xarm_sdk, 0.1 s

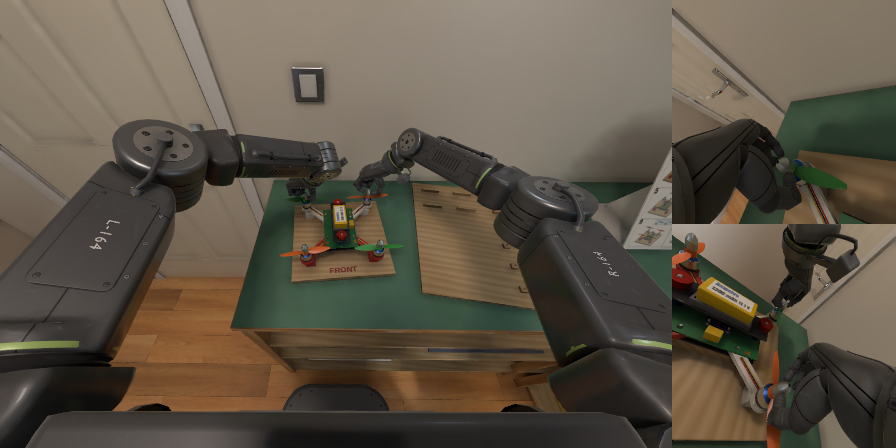R 648 -98 92, 0 0 -100, 33 94 0, 8, tips 14 25 90, 15 55 91, 5 36 62, -8 33 55, -18 32 50. L 632 94 91, 0 0 -100, -63 -77 0, 12, tips 14 -22 91, 14 -57 91, 5 -36 62, -8 -34 56, -18 -33 50. Base. Head 0 50. Camera 133 -1 562, 64 0 -77, 0 -100 0
right.set_servo_cartesian([648.3, -97.8, 91.8, -179.9, -0.1, 160.5])
right.set_gripper_position(86)
right.move_thumb(14.3, 24.6, 90.5)
right.move_index(14.6, 54.8, 91.2)
right.move_middle(4.8, 36.1, 61.9)
right.move_ring(-8.0, 33.5, 55.4)
right.move_little(-17.5, 32.4, 49.9)
left.set_servo_cartesian([631.8, 94.2, 90.7, -180.0, 0.1, -39.2])
left.set_gripper_position(126)
left.move_thumb(13.9, -21.8, 90.7)
left.move_index(14.4, -56.6, 91.4)
left.move_middle(5.3, -36.0, 62.3)
left.move_ring(-8.2, -34.1, 55.6)
left.move_little(-17.5, -33.3, 49.8)
base.move(0.0, 0.0, 0.0)
head.move(0.1, 49.9)

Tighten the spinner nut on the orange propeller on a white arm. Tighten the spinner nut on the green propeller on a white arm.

right.set_servo_cartesian([648.6, -97.6, 91.9, -179.7, 0.0, 159.5])
right.set_gripper_position(56)
right.move_index(14.6, 50.9, 91.2)
right.move_middle(4.7, 36.2, 62.0)
right.move_ring(-8.0, 33.5, 55.2)
right.move_little(-17.7, 32.9, 49.6)
left.set_servo_cartesian([631.6, 94.2, 90.8, -180.0, 0.0, -39.2])
left.set_gripper_position(128)
left.move_index(14.4, -56.6, 91.3)
left.move_middle(5.3, -36.1, 62.4)
left.move_ring(-8.3, -34.1, 55.5)
left.move_little(-17.8, -33.3, 49.6)
